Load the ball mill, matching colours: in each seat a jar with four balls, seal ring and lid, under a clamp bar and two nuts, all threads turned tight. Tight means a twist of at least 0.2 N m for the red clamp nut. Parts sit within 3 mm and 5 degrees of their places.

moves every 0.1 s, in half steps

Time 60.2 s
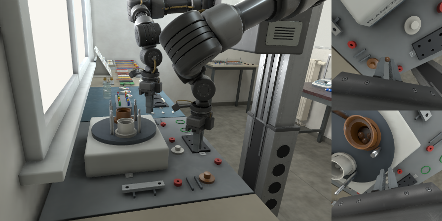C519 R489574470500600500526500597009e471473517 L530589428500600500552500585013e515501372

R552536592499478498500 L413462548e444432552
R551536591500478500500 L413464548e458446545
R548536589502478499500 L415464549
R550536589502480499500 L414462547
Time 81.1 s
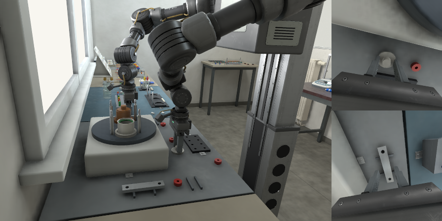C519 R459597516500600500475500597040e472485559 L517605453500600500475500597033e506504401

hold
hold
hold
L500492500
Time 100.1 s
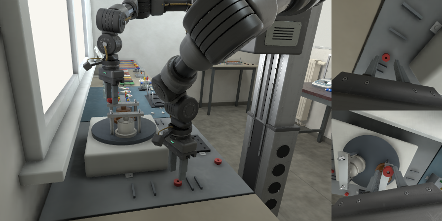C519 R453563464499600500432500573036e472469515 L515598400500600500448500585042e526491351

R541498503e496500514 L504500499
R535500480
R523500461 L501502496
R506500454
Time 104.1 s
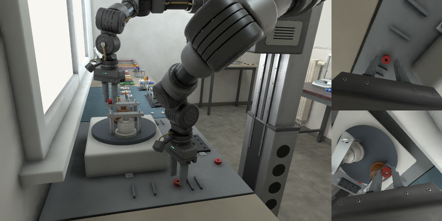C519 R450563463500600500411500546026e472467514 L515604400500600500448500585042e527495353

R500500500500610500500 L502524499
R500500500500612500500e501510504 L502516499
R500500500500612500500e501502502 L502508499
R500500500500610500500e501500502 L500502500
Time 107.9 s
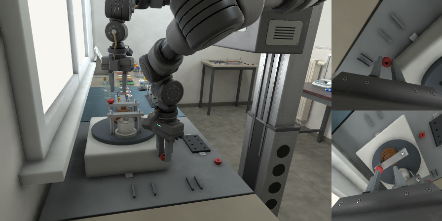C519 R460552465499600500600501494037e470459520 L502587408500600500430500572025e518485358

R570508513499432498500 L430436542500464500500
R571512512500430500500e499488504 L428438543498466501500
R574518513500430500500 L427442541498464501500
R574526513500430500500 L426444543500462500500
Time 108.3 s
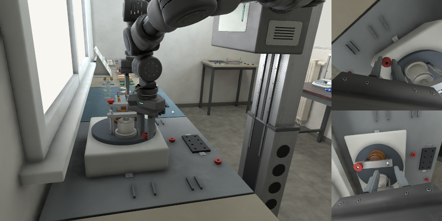C519 R475555467499600500590501544042e470458521 L487574417500600500414500551025e509477368

R573538512501430497500 L424444544500462500500
R569548511502432499500 L426446543500464500500e464456563
R570562513500432500500 L424450544501464502500e465448566
R568570513500434500500 L424456544501464502500e467450572
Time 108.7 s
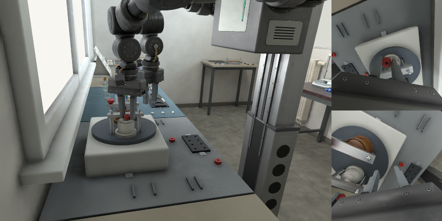C519 R490565470500600500557500582042e471464518 L471562426500600500403500526025e502468381

R565576512499438498500 L437464538500468500500e473462566
R562580509499440498500 L446470533500474500500
R558584510500444500500 L461482523500480500500
R554584510500448500500 L471490516501486502500
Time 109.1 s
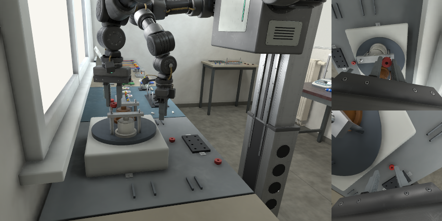C519 R502580472500600500520500598042e473477512 L460556433500600500400500507025e498463393

R546576506500458500500e520574489 L485496507
R535564505500466500500e518568498
R525550504500476500500e515550499 L500500500500500500500
R518534503498484501500e511538503 L501500502
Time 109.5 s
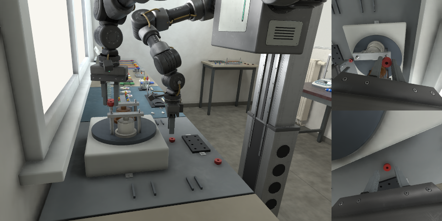C519 R511596473500600501489500599042e477491510 L458555434500600500400500503025e498463395

R509518501498492501500e506526506
R503506501
R500500500500500500500
hold
hold
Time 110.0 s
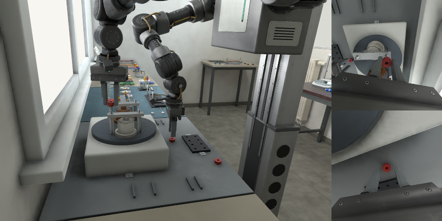C519 R512598473500600500485500599042e478494511 L458555435500600500400500503025e498463395

L499510498
L499520498
L500524500
L500524500
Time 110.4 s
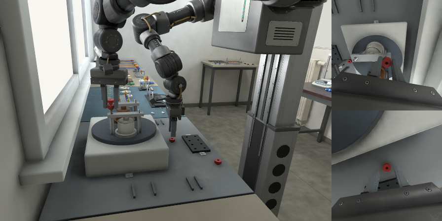C519 R512598473500600500486500599042e478494511 L457558434500600500400500503025e498465395

L500520500
L501520497498506501500
L499514498500544500500
L500504500499584498500
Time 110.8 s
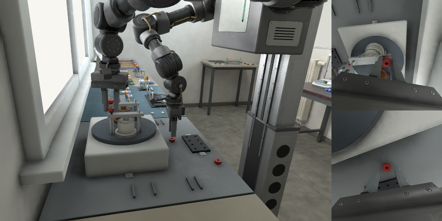C519 R512598473500600500486500599042e478494511 L457561434500600500401500515024e498466396

L500504500498606501500e496472514
L500504500498602501500
L500504500500566500500
R500500500 L499504498500526500500
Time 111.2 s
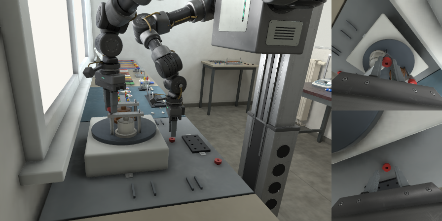C519 R512598474500600500486500599042e478494511 L457561434500600500428500570024e497462398

hold
hold
L500502500498500501512
hold
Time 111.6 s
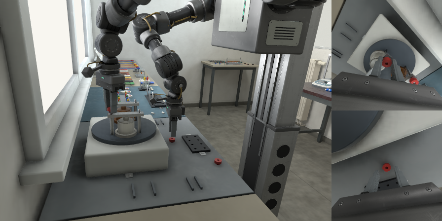C519 R512598474500600500486500599042e478494511 L457561434500600500432500574024e497461398

L504504494
L510506492
L523506501
L531500511
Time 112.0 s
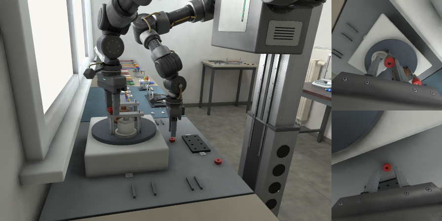C519 R512598473500600500486500599042e478494511 L459562434499600500432499574037e497462396

L538500500
L538500481
L525500462
L506498454499498498500
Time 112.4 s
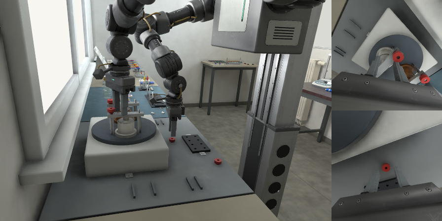C519 R512598474500600500486500599042e478494511 L466562433499600500433499574037e499461391

L485498454
L463498459
L456498483
L460500499
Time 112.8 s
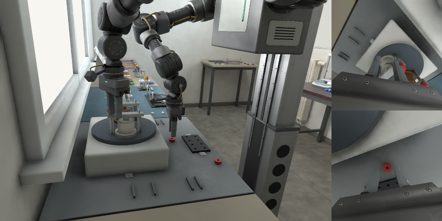C519 R512598473500600500485500599042e478494511 L463562425501600500432500574035e499461389

L465500520
L475500538
L495500544e492496534
L518500542e495494516
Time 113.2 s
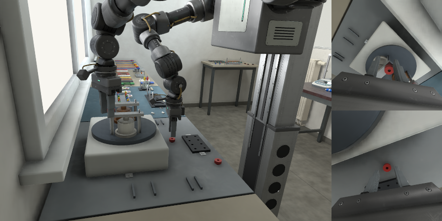C519 R512598473500600500486500599042e478494511 L456562430500600500432500573037e497462396

L537498534
L539498523
L536498501
L534500480
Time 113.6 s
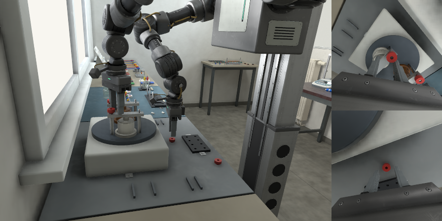C519 R512598474500600500486500599042e478494511 L463562436500600500432500574037e498461395

L522500463
L506500456
L484500453
L465500459
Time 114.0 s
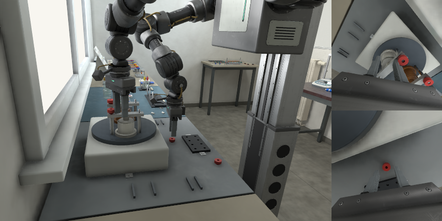C519 R513598474500600500486500599042e478494511 L467562430501600500433500574036e499461389

L455500479
L457500497
L465500520
L474500536
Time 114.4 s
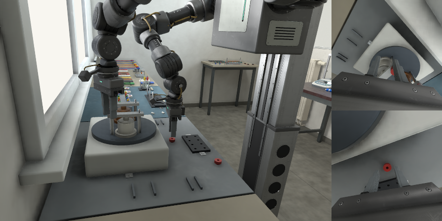C519 R512598473500600500485500599042e478494511 L458562426501600500432501573036e498462392

L495500542
L519500544
L537498536
L542498524
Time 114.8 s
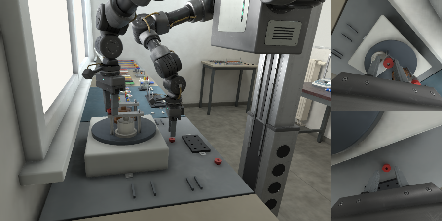C519 R512598474500600500486500599042e478494511 L459562434500600500432500573036e497462396

L539498502
L536500482
L522500463e507488464
L504500454
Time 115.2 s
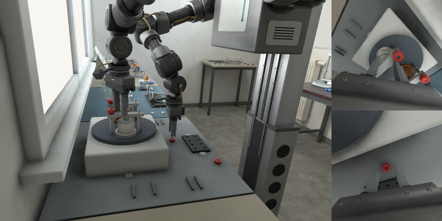C519 R512598474500600500486500599042e478494511 L466562433500600501433500574037e499461391

L484500453
L464500461
L455500477
L456502494
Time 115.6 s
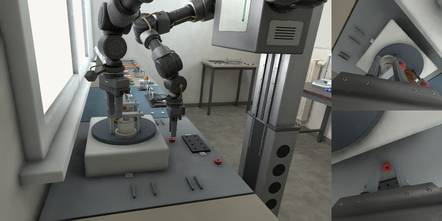C519 R512598473500600500485500599042e478494511 L462562425501600500432501573035e499461389

L456500519
L466500537501498502500
L491500543499484503500
L514500542498464501500
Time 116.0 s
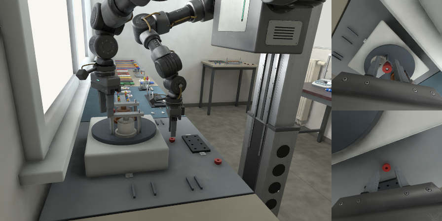C519 R512598474500600500486500599042e478494511 L455562431500600500429500570036e497463397

L517500526500432500500
L508500510500404500500
L500500500500392500500e502522493
L500502500500398500500
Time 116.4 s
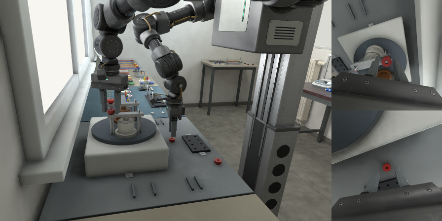C519 R512598473500600500486500599042e478494511 L457562434500600500401500516036e497467397

L500500500500434500500
hold
hold
hold
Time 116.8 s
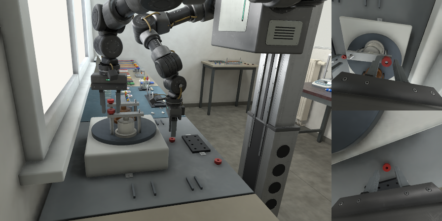C519 R512598473500600500486500599042e478494511 L457562434500600500401500487036e498469396

L500500500500500500480
R500502500 L500502500500508500500
R502512499 L500502500500544500500
R502524499 L500500500500584500500
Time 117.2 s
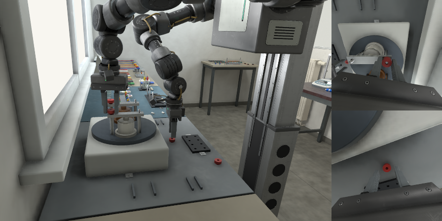C519 R513600473500600500486500599042e479495511 L457563434500600500400500508026e498469396

R502532499e509536510 L500498500500604500500
R501532502e512544517 L500498500500610500500e497468509
R499524503e509532514 L500498500500608500500
R498516501e506516506 L500498500500608500500
